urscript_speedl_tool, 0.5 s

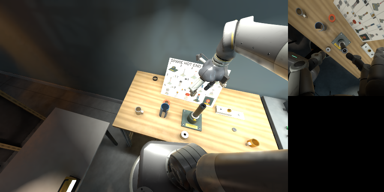R 286 460 363, -1 100 2, 91 0 42, 64, tips 0 -45 176, 30 122 160, 0 42 178, -30 121 160. Base. Head 4 55. Camera 1606, 0 82 58, 100 0 0

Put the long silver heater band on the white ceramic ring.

speedl(in_tool([0.110, -0.154, 0.016, 0.00, -0.02, -1.38]), a=5)
rq_move(148)
set_thumb([0.000, 0.000, 0.000])
set_index([0.000, 0.000, 0.000])
set_middle([0.000, 0.000, 0.000])
set_ring([0.000, -0.003, 0.002])
set_base([0.000, 0.000, 0.000])
set_head([0.00, 0.00])
